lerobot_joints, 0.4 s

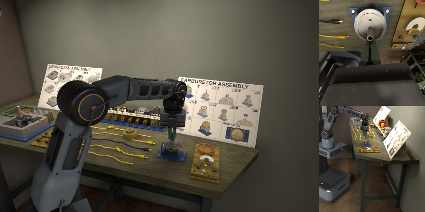R joints -13 16 85 -1 78 -39, 510 98 119, 0 -1 -100, 78 -62 1, 3. Torso joints 305. Base. Camera 92 -457 514, 50 78 -37, 85 -53 2
{"j1.pos": -12.5, "j2.pos": 16.4, "j3.pos": 85.2, "j4.pos": -0.6, "j5.pos": 78.3, "j6.pos": -38.9, "grip.pos": 4, "t1.pos": 305.3, "forward.pos": 0.0, "left.pos": 0.0, "turn_left.pos": 0.0}

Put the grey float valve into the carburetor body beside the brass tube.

{"j1.pos": -12.5, "j2.pos": 16.5, "j3.pos": 86.1, "j4.pos": -0.6, "j5.pos": 77.3, "j6.pos": -39.1, "grip.pos": 6, "t1.pos": 305.3, "forward.pos": 0.0, "left.pos": 0.0, "turn_left.pos": 0.0}
